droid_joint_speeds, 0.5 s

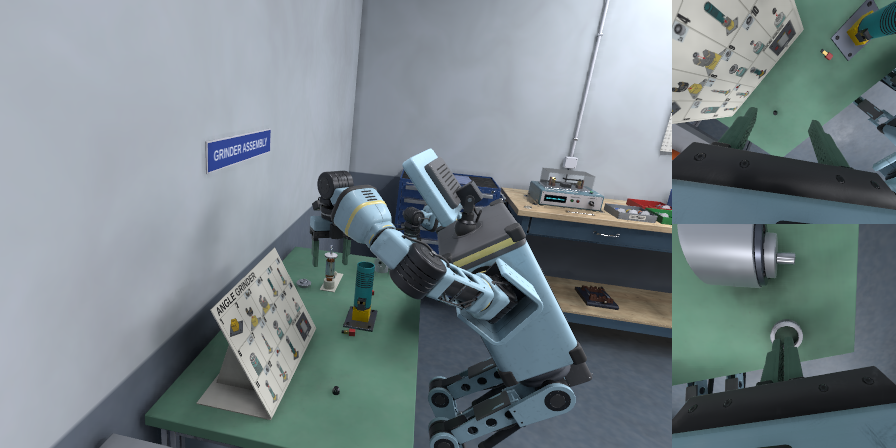R joints 144 104 -104 136 -89 97 33, 311 -443 51, 0 0 -100, -1 -100 0, 4. L joints 158 45 -92 82 -69 115 -20, 521 310 314, -1 1 -100, -87 -49 0, 72. Torso joints 291. Base. Camera 328 1366 755, 17 -94 -30, -98 -19 7

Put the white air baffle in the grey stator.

[-0.04, 0.03, -0.02, -0.01, -0.04, -0.04, -0.04, 0.94, 0.00, 0.00, 0.00, 0.00, 0.00, 0.00, 0.00, 0.34, 0.000, 0.000, 0.000, 0.000]
